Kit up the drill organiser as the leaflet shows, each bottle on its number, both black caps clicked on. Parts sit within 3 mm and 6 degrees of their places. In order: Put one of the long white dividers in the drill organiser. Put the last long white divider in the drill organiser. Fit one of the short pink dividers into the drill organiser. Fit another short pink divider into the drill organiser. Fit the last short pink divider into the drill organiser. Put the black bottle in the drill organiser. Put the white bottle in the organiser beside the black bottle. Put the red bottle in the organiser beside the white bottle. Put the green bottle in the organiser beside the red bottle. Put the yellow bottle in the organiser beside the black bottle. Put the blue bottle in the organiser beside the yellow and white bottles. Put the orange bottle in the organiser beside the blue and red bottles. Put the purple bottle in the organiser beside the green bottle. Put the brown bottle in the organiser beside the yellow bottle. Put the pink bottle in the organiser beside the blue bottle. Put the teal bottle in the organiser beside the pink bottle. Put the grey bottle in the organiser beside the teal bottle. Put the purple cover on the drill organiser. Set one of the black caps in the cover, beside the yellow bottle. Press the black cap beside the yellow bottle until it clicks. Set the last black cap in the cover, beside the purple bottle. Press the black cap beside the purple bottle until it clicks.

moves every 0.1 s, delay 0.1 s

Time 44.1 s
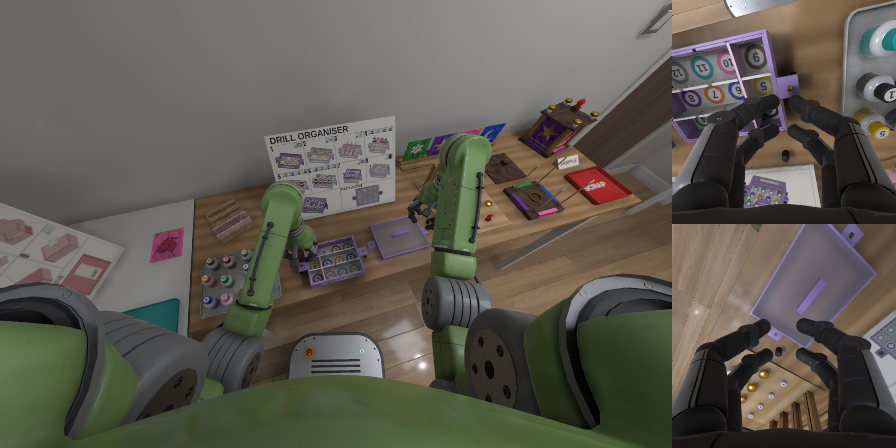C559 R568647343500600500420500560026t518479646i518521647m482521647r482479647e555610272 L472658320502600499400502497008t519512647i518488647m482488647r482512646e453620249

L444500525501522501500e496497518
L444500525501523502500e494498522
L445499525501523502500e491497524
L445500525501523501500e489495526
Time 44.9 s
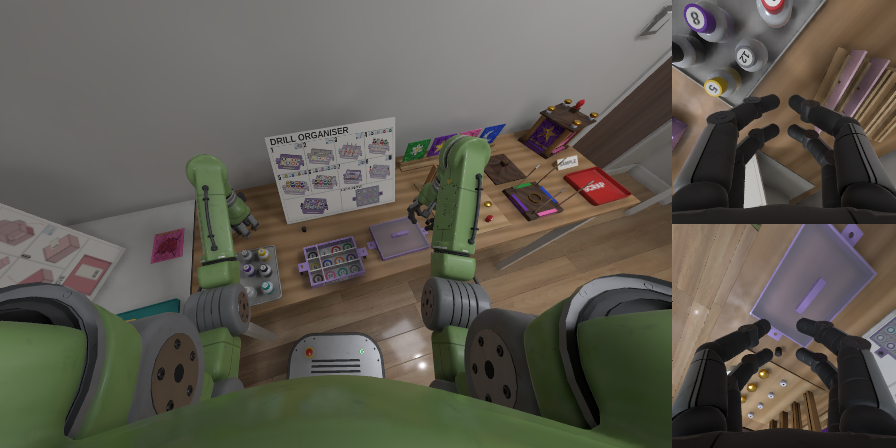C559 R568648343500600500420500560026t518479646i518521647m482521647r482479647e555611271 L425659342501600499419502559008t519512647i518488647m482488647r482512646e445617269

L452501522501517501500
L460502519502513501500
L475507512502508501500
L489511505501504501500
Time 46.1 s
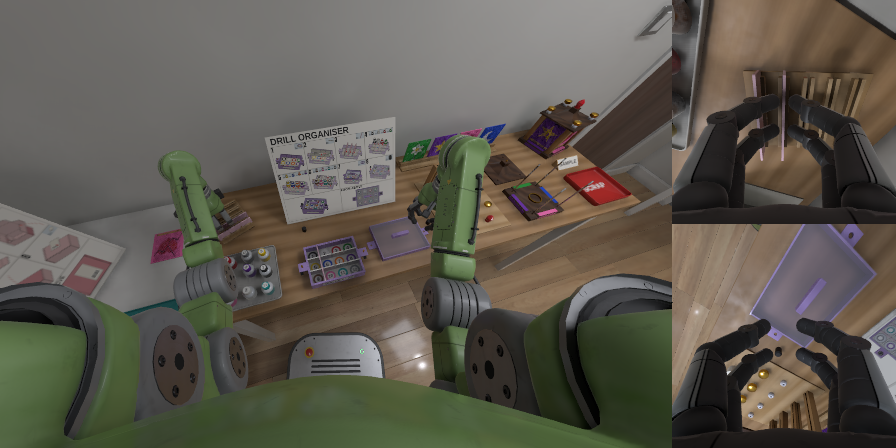C559 R568648343500600500420500560026t518479646i518521647m482521647r482479647e555611271 L404667352500600500436500577008t519512647i518488647m482488647r482512646e434620283

L501506499
hold
hold
hold
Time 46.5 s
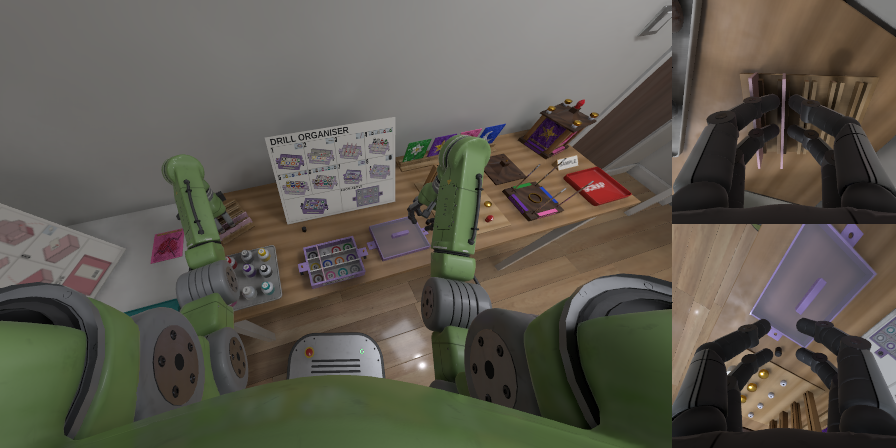C559 R568648343500600500420500560026t518479646i518521647m482521647r482479647e555611271 L404669352499600500436500577008t519512647i518488647m482488647r482512646e434622282

hold
hold
hold
Lt500495500i500504500m500505500r500496500
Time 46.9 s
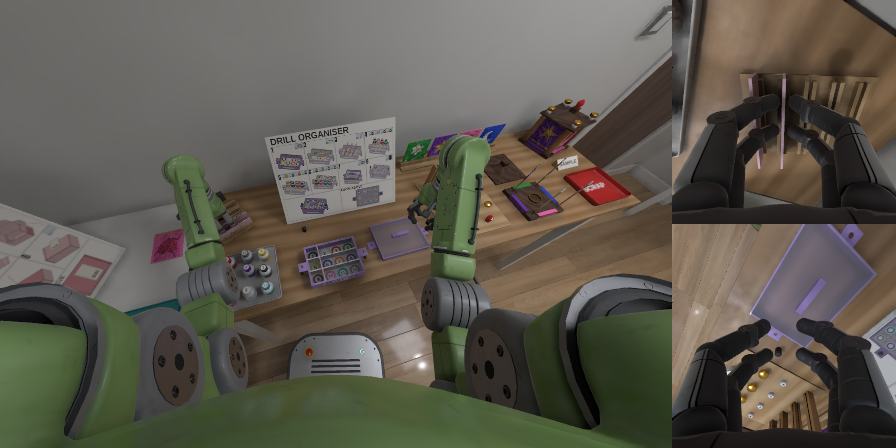C559 R568648343500600500420500560026t518479646i518521647m482521647r482479647e555611271 L404669352500600500436500577008t519512647i518488647m482488647r482512646e434622282

Li500505500
Lt500495500i500505500m500505500r500495500
Lt500496500i500505500m500506500r500495500
Lt500499500i500501500m500501500r500495500
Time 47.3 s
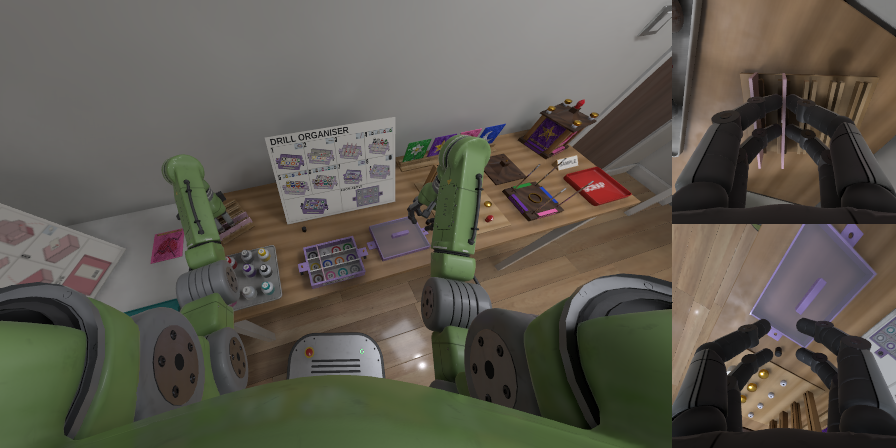C559 R568648343500600500420500560026t518479646i518521647m482521647r482479647e555611271 L404669352499600500436500577001t519508647i518491647m482491647r482508647e434622282

Lt500490495i500514493m500514493r500488494
Lt500479488i500529482m500529482r500473483
Lt500471480i500540470m500540469r500462471
Lt500472481i500539471m500539470r500463472
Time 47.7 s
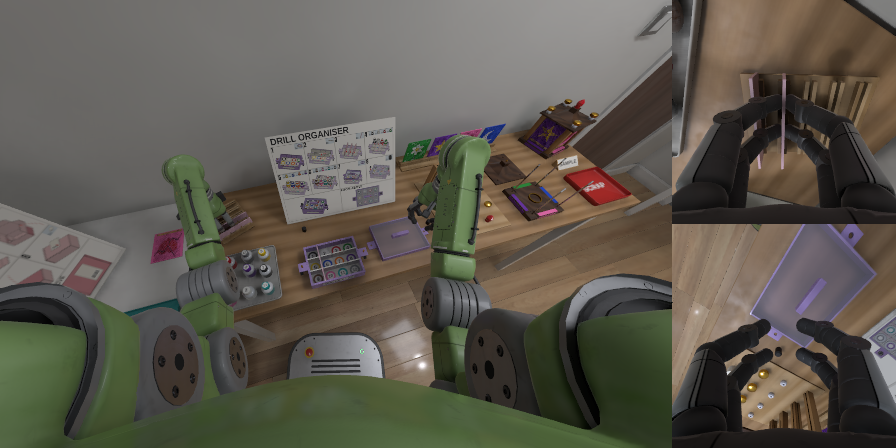C559 R568648343500600500420500560026t518479646i518521647m482521647r482479647e555611271 L404669352500600500436500577000t519506646i518493646m482493646r482506646e434622282

Lt500473482m500539471r500464473
hold
hold
hold
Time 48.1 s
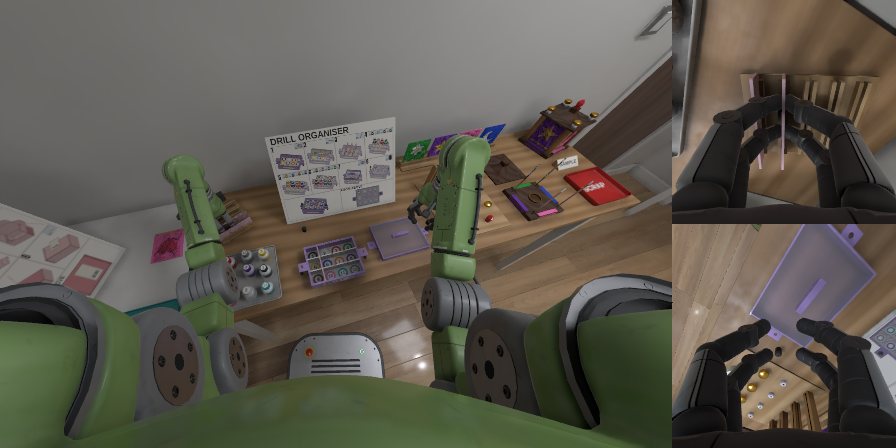C559 R568648343500600500420500560026t518479646i518521647m482521647r482479647e555611271 L404669352500600500436500577000t519505646i518493646m482493646r482506645e434622282

hold
hold
hold
L500491499
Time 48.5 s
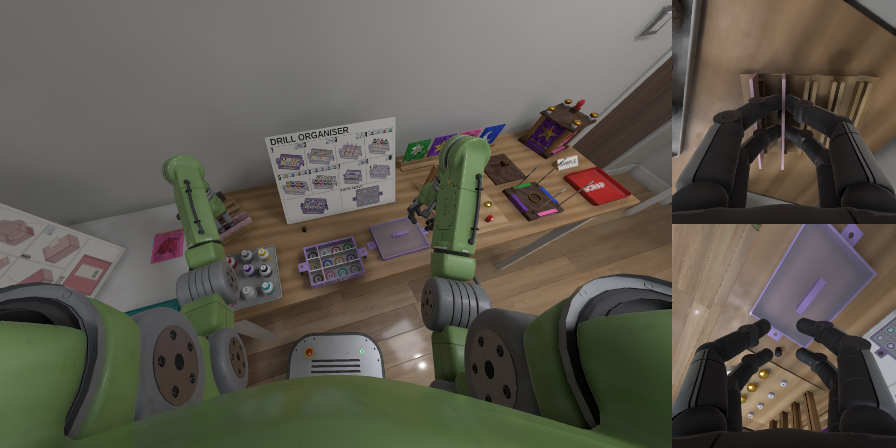C559 R568648343500600500420500560026t518479646i518521647m482521647r482479647e555611271 L404669352500600500436500577000t519505646i518493646m482493646r482506645e434622282

L501483499
L508475496501496500500
L518471492501491499500
L534476486500487499500
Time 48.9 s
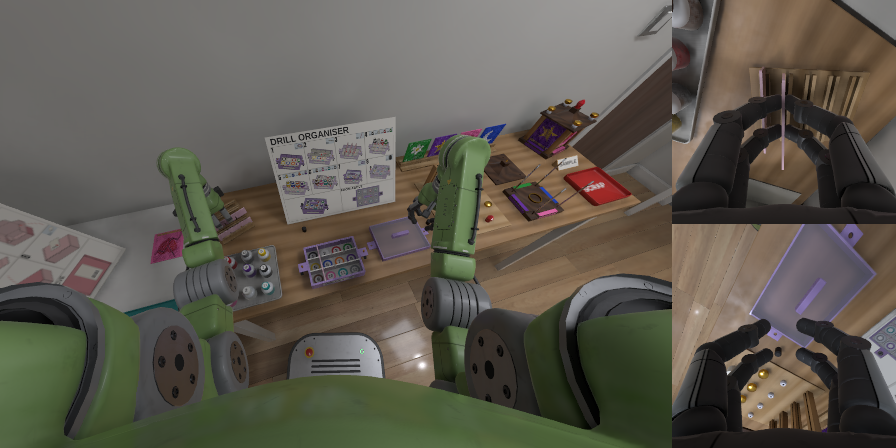C559 R568648343500600500420500560026t518479646i518521647m482521647r482479647e555611271 L406662351500600501433499574000t519505646i518493646m482493646r482506645e435619282

L547484481500485499500
L554492478500483500500
L556497477500482500500
L556500477500481499500
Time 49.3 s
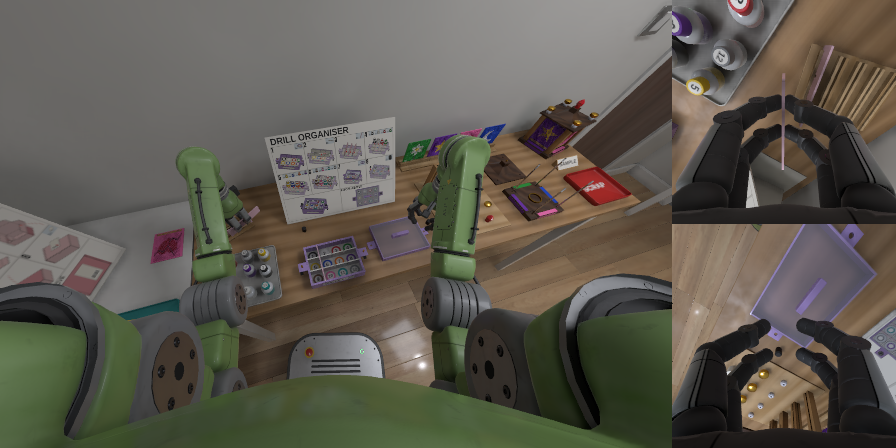C559 R568648343500600500420500560026t518479646i518521647m482521647r482479647e555611271 L426656343499600502418498557000t519505646i518493646m482493646r482506645e443616272

L556501477501480498500e516500472
L556501477501480499500e513504475
L557500477500480499500e511506479
L557500477500479499500
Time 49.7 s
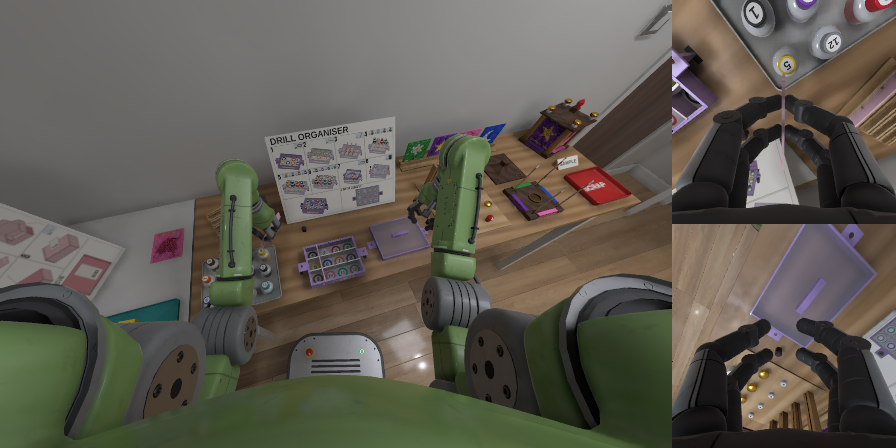C559 R568647343500600500420500560026t518479646i518521647m482521647r482479647e555611271 L449655334498600504405497531000t519505646i518493646m482493646r482506645e451616259

L556501477500479499500
L556500477500480499500
L556500476500481499500
L556501476500482499500
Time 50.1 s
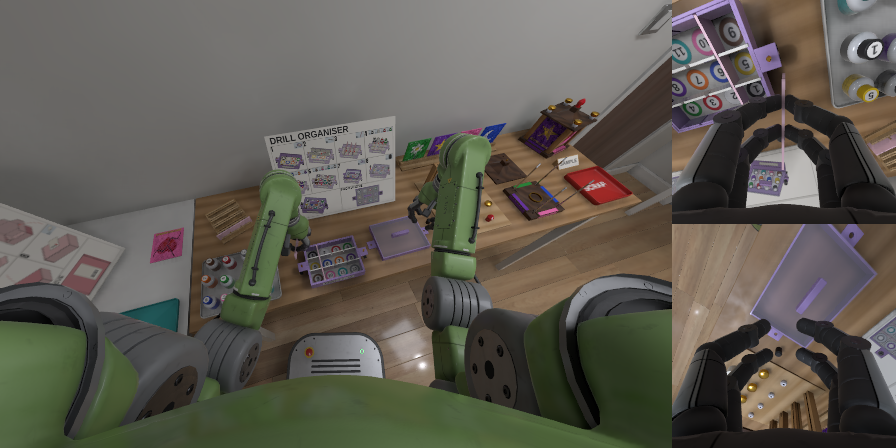C559 R568647343500600500420500560026t518479646i518521647m482521647r482479647e555610271 L473655325497600504400497501000t519505646i518493646m482493646r482506645e453614252

L554501478500483500500
L549502480500486500500
L541504483500489499500
L525509489500493499500
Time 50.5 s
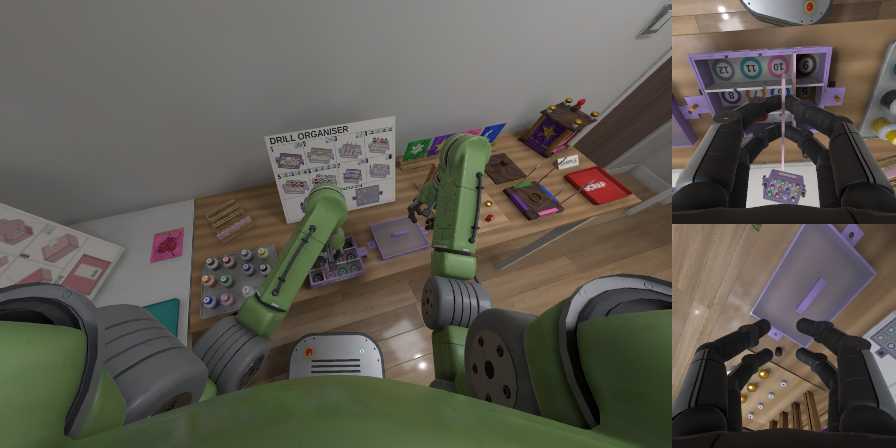C559 R568647343500600500420500560026t518479646i518521647m482521647r482479647e555610271 L495656316495600504402496479000t519505646i518493646m482493646r482506645e456613252

L510513495500497499500
L502510498
hold
hold
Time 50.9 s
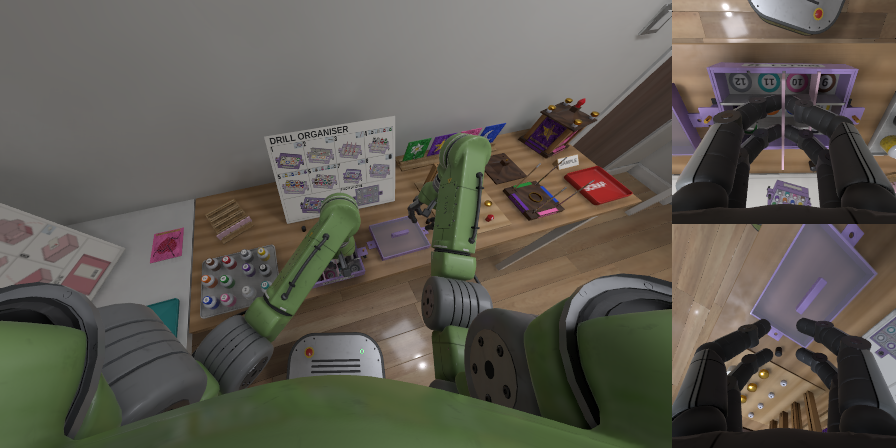C559 R568647343500600500420500560026t518479646i518521647m482521647r482479647e555611271 L500660314495600504403497474000t519505646i518493646m482493646r482506645e458615252

hold
hold
L499501499500500498500
L498502499500501497500
Re500499500 L498503499e499508500
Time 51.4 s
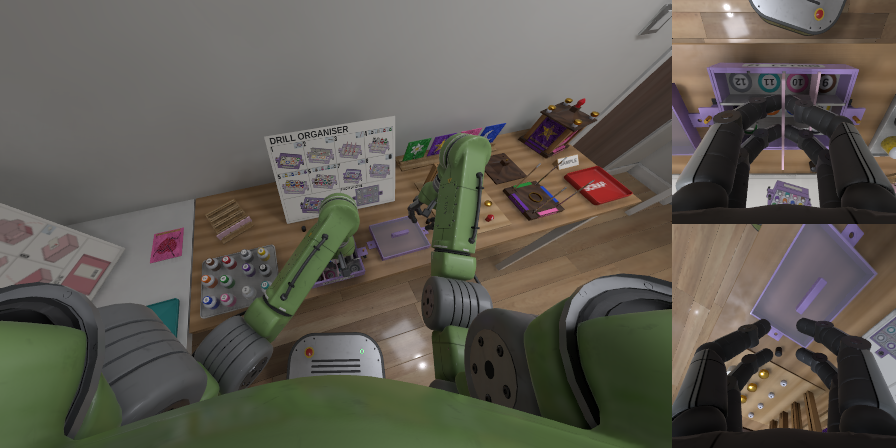C559 R568647343500600500420500560026t518479646i518521647m482521647r482479647e555610271 L499660314497600504403498474000t519505646i518493646m482493646r482506645e457615251

Re500498500 L499504499e501509501
L500504499
L500502498
L500503498498500500500
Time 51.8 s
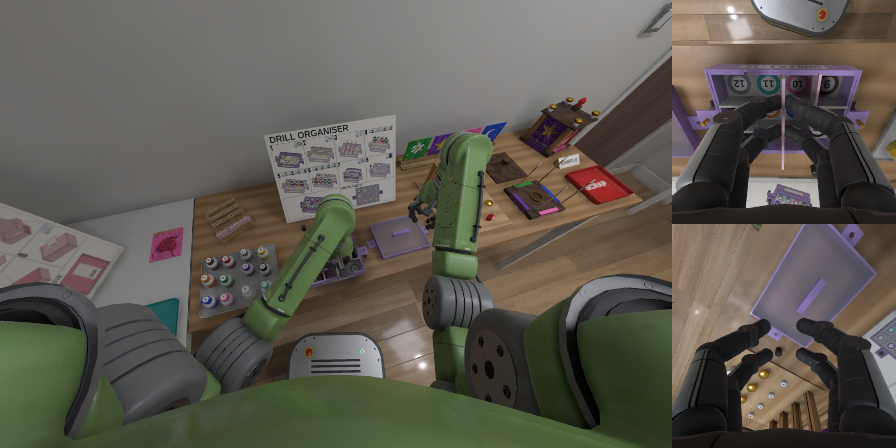C559 R568646343500600500420500560026t518479646i518521647m482521647r482479647e555609271 L499661314498600504403499475000t519505646i518493646m482493646r482506645e457617251

L499504499497500499500
L499505500497500499500
L499505500
L500505500499500500500
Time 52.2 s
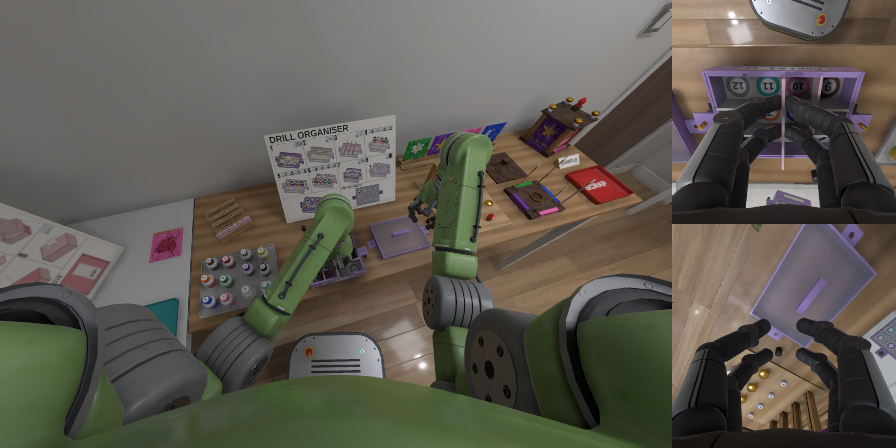C559 R568646343500600500420500560026t518479646i518521647m482521647r482479647e555609271 L499663314499600500403499475000t519505646i518493646m482493646r482506645e457617252

L500505500
L499505500
L499505500
L500505499
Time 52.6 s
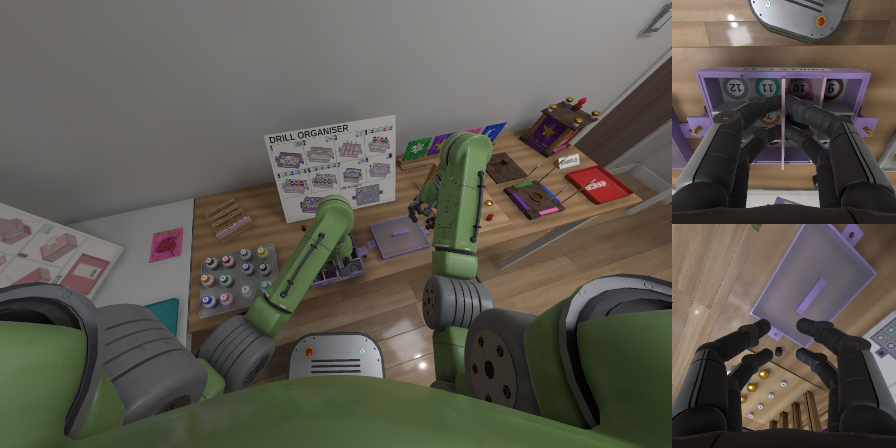C559 R568646343500600500420500560026t518479646i518521647m482521647r482479647e555609271 L499665315499600499403499475000t519505646i518493646m482493646r482506645e457618252

L500505499
L500504499
L499504499
L499503499
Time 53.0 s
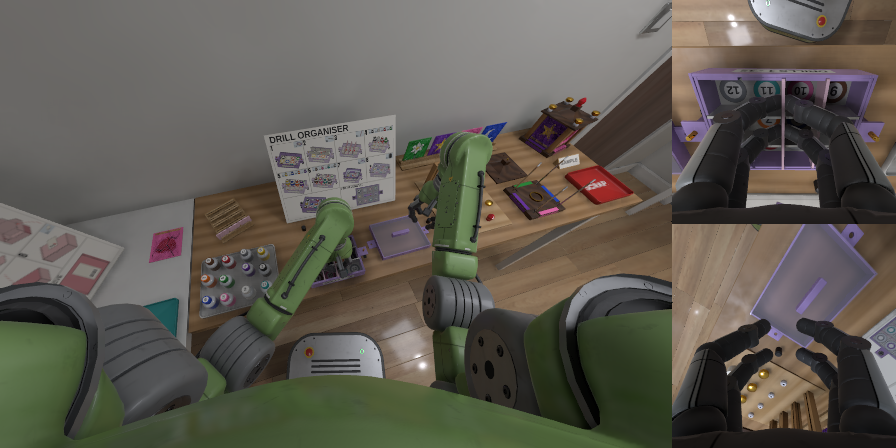C559 R568646343500600500420500560026t518479646i518521647m482521647r482479647e555609271 L499667315499600499403499475000t519505646i518493646m482493646r482506645e457619252

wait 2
L500500499t500484491i500526485m500526485r500476486
Lt500497499i500505498m500505498r500495498
Lt500501500i500499500m500499500r500501500
L499500499t500501500i500499500m500499500r500501500
Lt500501500i500499500m500499500r500501500
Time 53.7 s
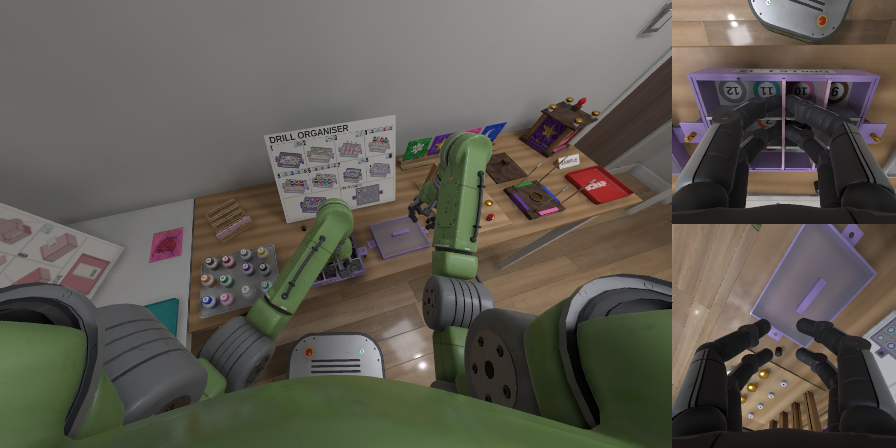C559 R568646343500600500420500560026t518479646i518521647m482521647r482479647e555609271 L499668315499600499403499475000t519507646i518492646m482492646r482507646e457619252

Lt500502500i500498500m500498500r500502500
Lt500506500i500495500m500495500r500505500
Lt500506500i500494500m500494500r500506500
Li500497500m500496500
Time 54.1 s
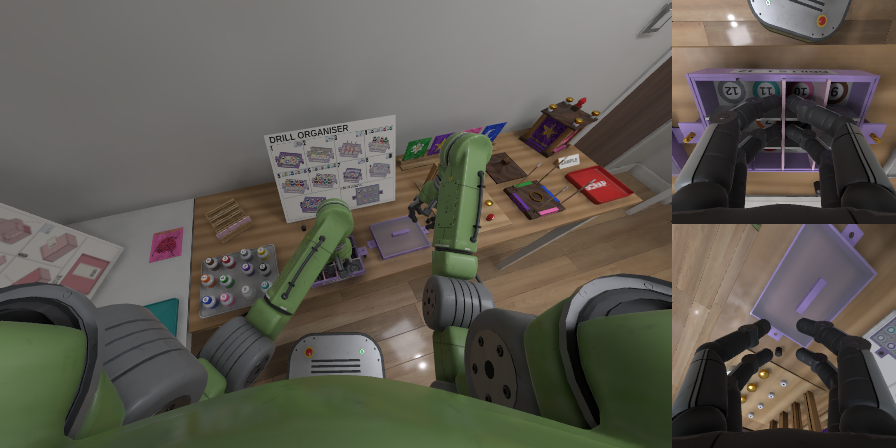C559 R568646343500600500420500560026t518479646i518521647m482521647r482479647e555609271 L499668315499600499403499475005t519510646i518489646m482489647r482510646e457619252

L500498499t500499500i500501500m500501500r500500501
L500491499t500498500m500502500
Re500499500 L498484500r500498500e501496502
L489478503500504500500e499494502
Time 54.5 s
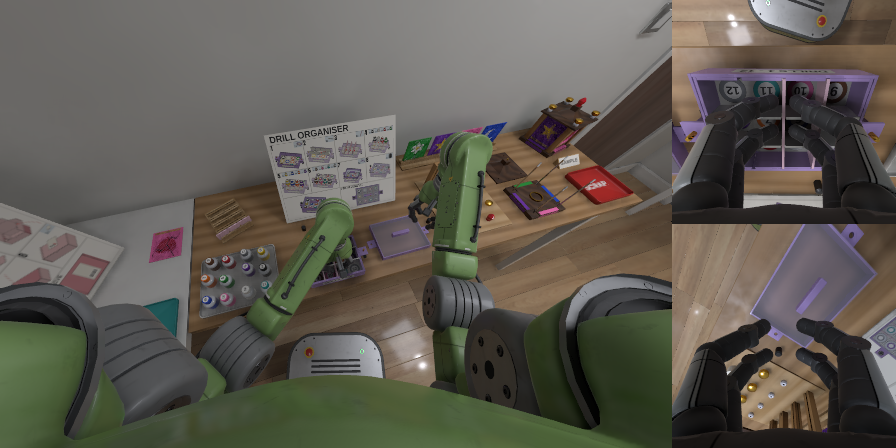C559 R568646343500600500420500560026t518479646i518521647m482521647r482479647e555609271 L499667315499600499403499475009t519512646i518487646m482487647r482513647e457619252

L477477507500508500500e497494501
L461484512500513500500e494499500
L448493517500517500500
L442497519500519500500
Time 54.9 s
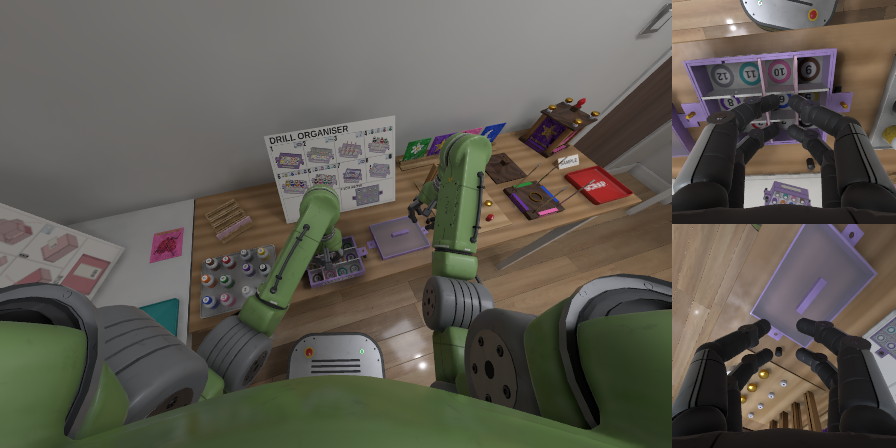C559 R568646343500600500420500560026t518479646i518521647m482521647r482479647e555609271 L490659318500600499401500486008t519512646i518488646m482488647r482512646e456618252

L441499520500521501500
L441500520501522501500e494502509
L442500520501522501500e493499511
L441499519501523501500e492498514
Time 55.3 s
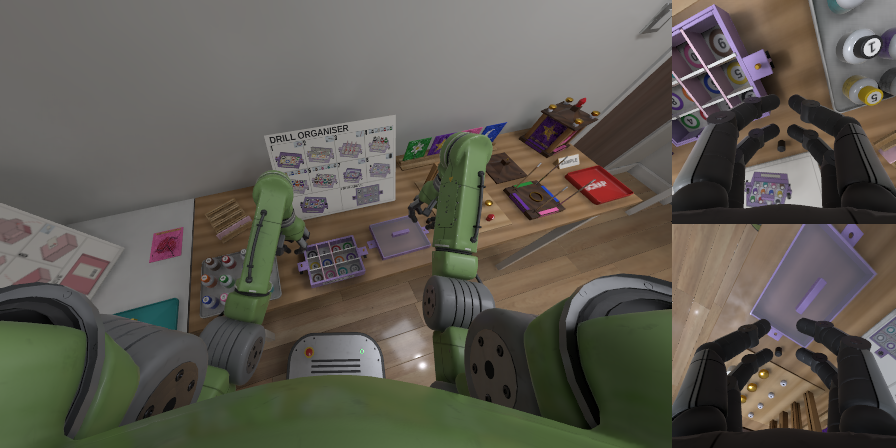C559 R568646343500600500420500560026t518479646i518521647m482521647r482479647e555609271 L465658327500600499401500517008t519512646i518488646m482488647r482512646e453619254

L441500519501523501500e490498518
L441500520501523501500e488495521
Re500502502 L441499520501522501500e485494525
Re500501502 L442499520501521501500e483497527
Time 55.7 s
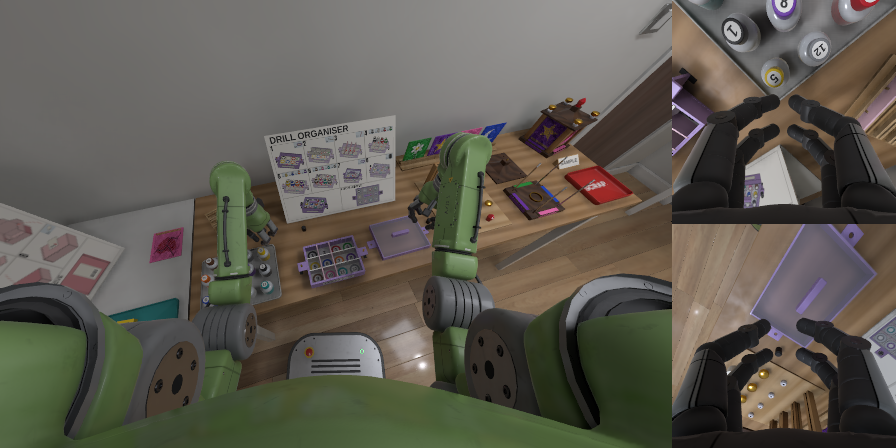C559 R568647343500600500420500560026t518479646i518521647m482521647r482479647e555609271 L440658335501600500413501549008t519512646i518488646m482488647r482512646e449618262

L443500519501520501500
L448500517501517501500
L456502514501513501500
L472508509501508502500
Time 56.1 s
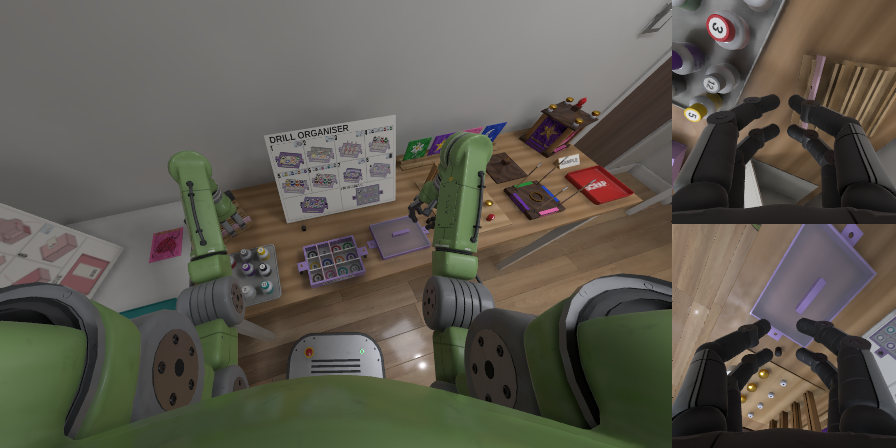C559 R568646343500600500420500560026t518479646i518521647m482521647r482479647e555609271 L416658343501600499430501571008t519512646i518488646m482488647r482512646e440616273

L488512504501504502500
L497509501
hold
L501499500
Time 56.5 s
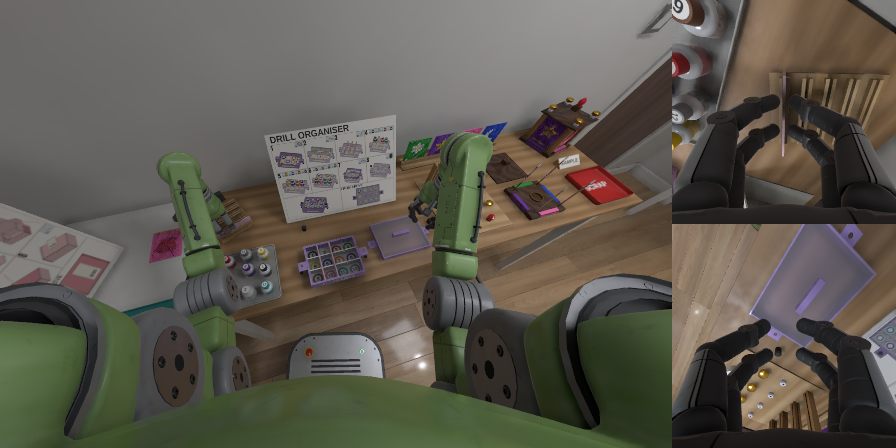C559 R568646343500600500420500560026t518479646i518521647m482521647r482479647e555609271 L408662345500600500436500577008t519512646i518488646m482488647r482512646e437619277

L501499500500500500500
hold
hold
L501506499
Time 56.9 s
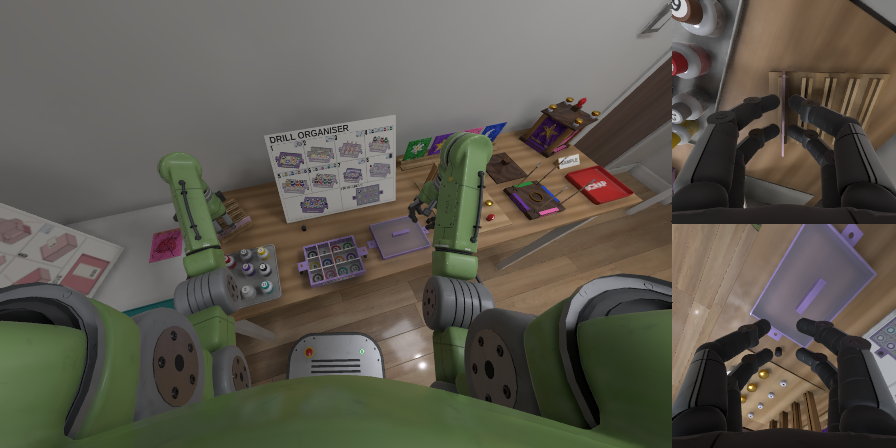C559 R568646343500600500420500560026t518479646i518521647m482521647r482479647e555609271 L408662346500600500436500577008t519512646i518488646m482488647r482512646e437619277

L501512500500499500500
L501513500
L501510500
L501506499
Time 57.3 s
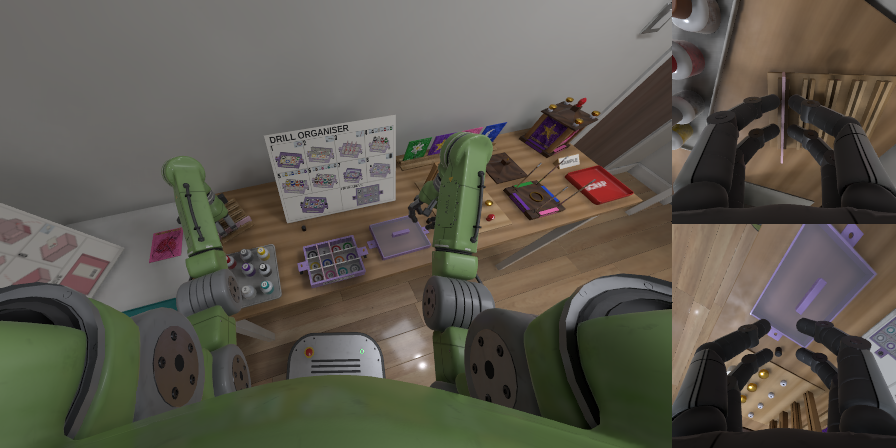C559 R568646343500600500420500560026t518479646i518521647m482521647r482479647e555609271 L408666346500600500435500576008t519512646i518488646m482488647r482512646e437621277

hold
hold
hold
Lt500497500i500502500m500503500r500498500
Lt500495500i500505500m500505500r500495500
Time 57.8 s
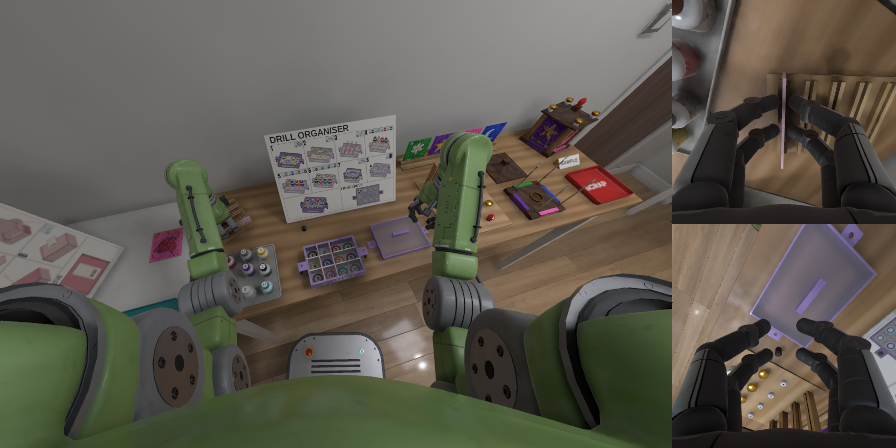C559 R568646343500600500420500560026t518479646i518521647m482521647r482479647e555609271 L409668346500600500435500576008t519512646i518488646m482488647r482512646e438622276

hold
Lt500495500i500505500m500505500r500495500
Lt500499500i500501500m500501500r500499500
Lt500489494i500516492m500517492r500484492
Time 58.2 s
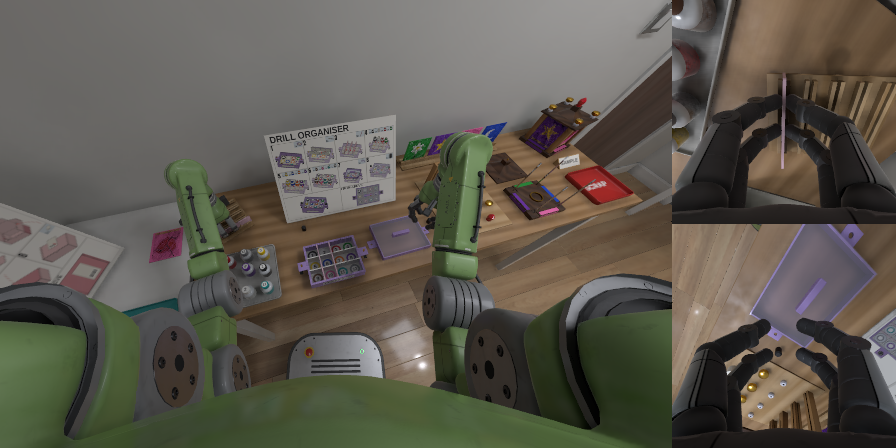C559 R568646343500600500420500560026t518479646i518521647m482521647r482479647e555609271 L409668346500600500435500576000t519507647i518491647m482491647r482508647e438622276

Lt500479487i500531480m500531480r500470481
Lt500472481i500539471m500539470r500462471
Li500538472m500538471r500463472
Lt500474483r500464474
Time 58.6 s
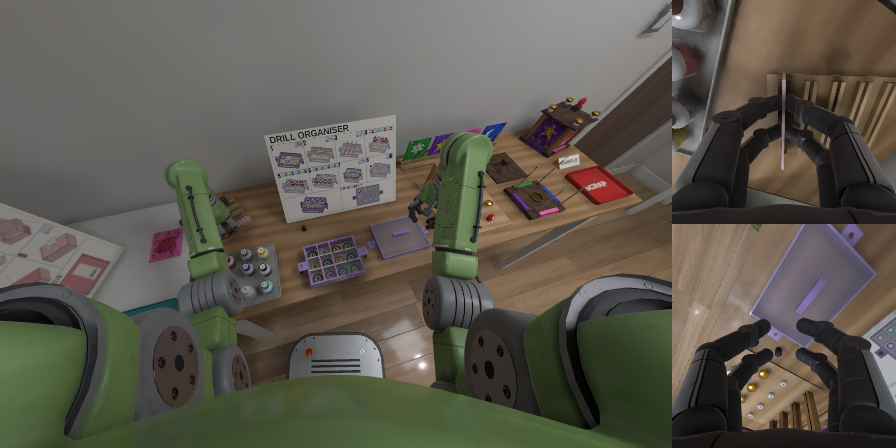C559 R568646343500600500420500560026t518479646i518521647m482521647r482479647e555609271 L409668346500600500435500576000t519505645i518493646m482493646r482506645e438622276

Lm500538473
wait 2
L502492499
L506486498501498500500
L522488496501494500500
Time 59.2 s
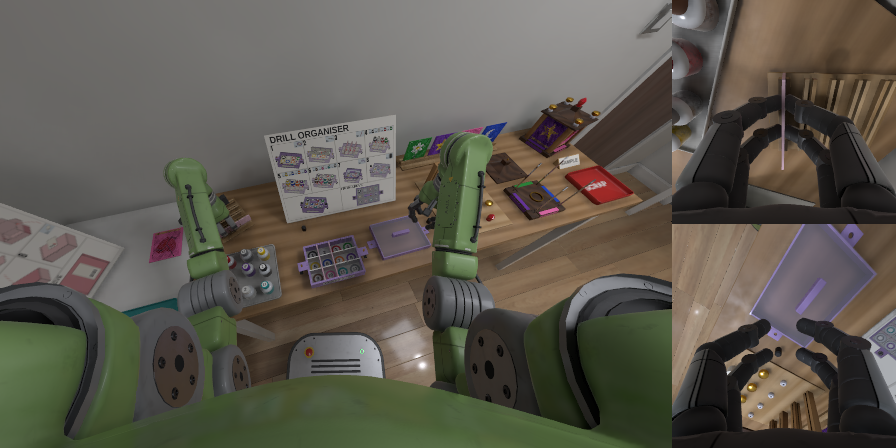C559 R568646343500600500420500560026t518479646i518521647m482521647r482479647e555609271 L409666346500600500435500576000t519505645i518493646m482493646r482506645e438621276

L539493493500490500500
L553494491500486500500
L560494491501483499500
L563494490501480499500
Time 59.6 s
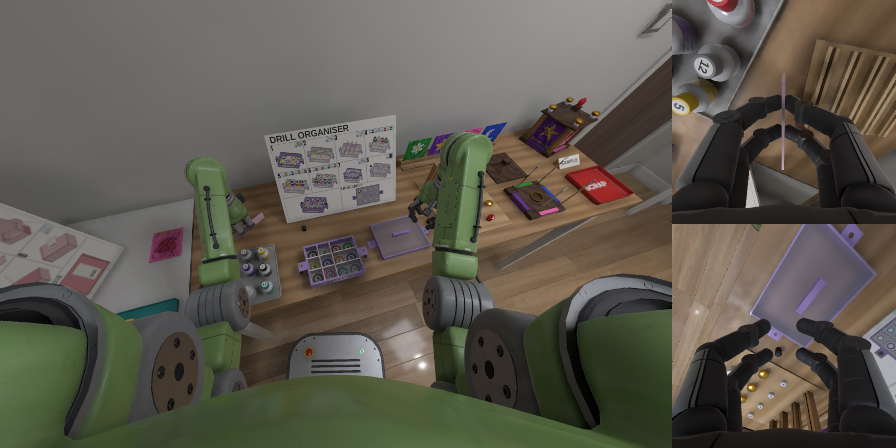C559 R568646343500600500420500560026t518479646i518521647m482521647r482479647e555609271 L427662343499600501423499564000t519505645i518493646m482493646r482506645e444619271

L564494488500479499500
L564495487501479498500
L563495485501478498500e513495486
Re500499501 L562494481501478499500e511500488
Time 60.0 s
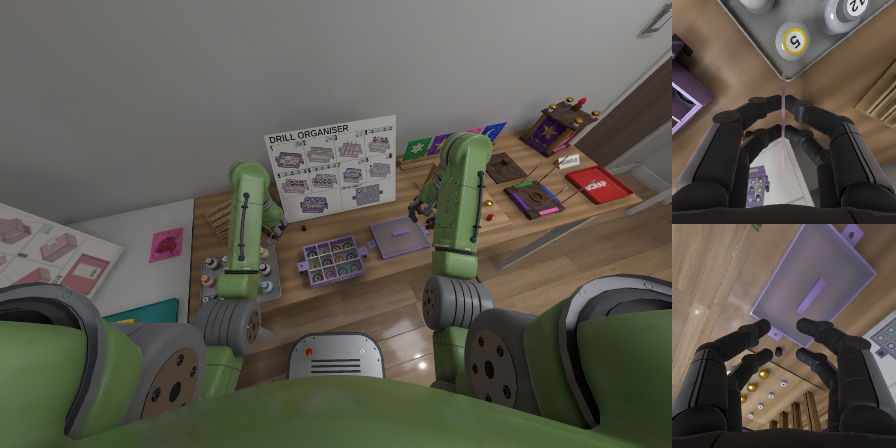C559 R568646343500600500420500560026t518479646i518521647m482521647r482479647e555609271 L454660339499600503407498538000t519505645i518493646m482493646r482506645e451616263

Re500498500 L562494479500478499500e511502490
Re500503502 L561495476500478499500e510501492
L560495474500478499500e510499494
L559495473500480499500
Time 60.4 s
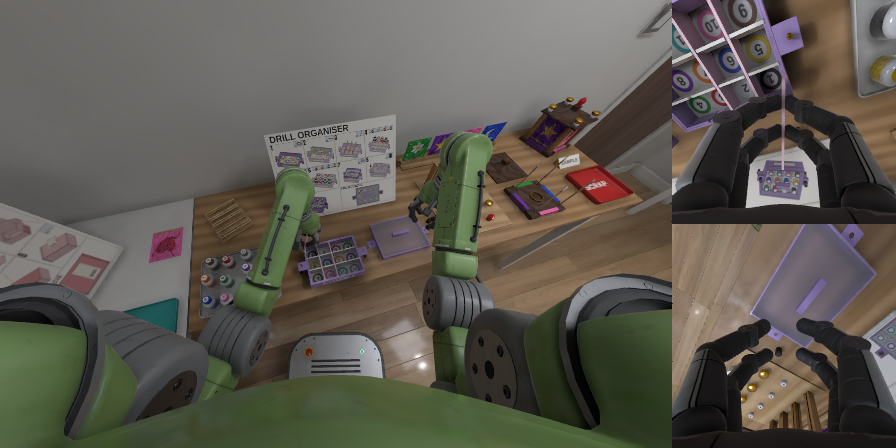C559 R568646343500600500420500560026t518479646i518521647m482521647r482479647e555609271 L480657330497600504400497506000t519505645i518493646m482493646r482506645e456616258

L558495473501481499500
L553495475501483499500
L545497479500487499500
L529504487499492499500
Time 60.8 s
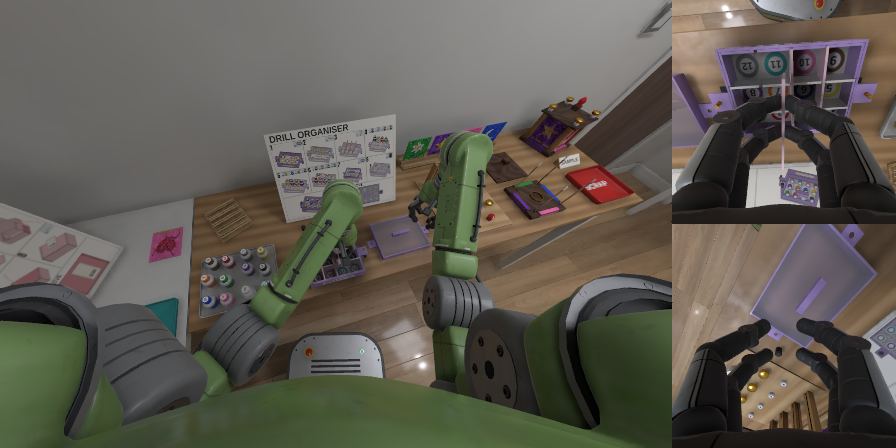C559 R568646343500600500420500560026t518479646i518521647m482521647r482479647e555609271 L504655320496600505402497479000t519505645i518493646m482493646r482506645e460612256

L513510494
L504508497500499499500
L501503498
L499500499
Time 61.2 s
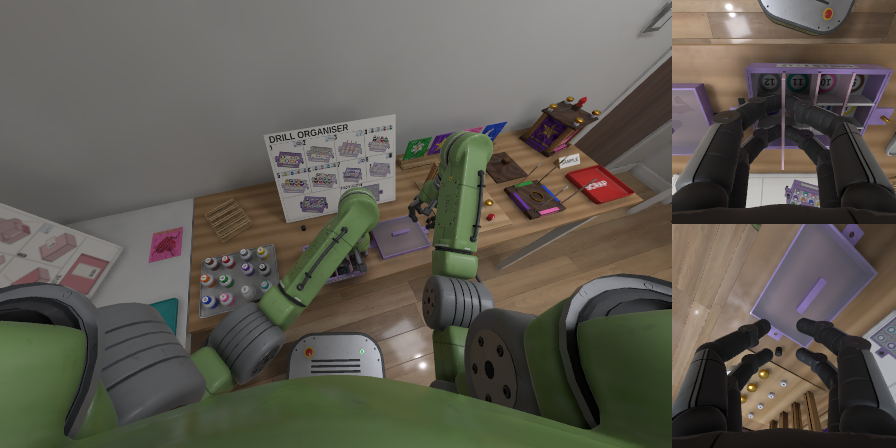C559 R568646343500600500420500560026t518479646i518521647m482521647r482479647e555609271 L509658317496600504403497474000t519505645i518493646m482493646r482506645e463612257

hold
hold
hold
L499500500500500499500
L498501500500500497500
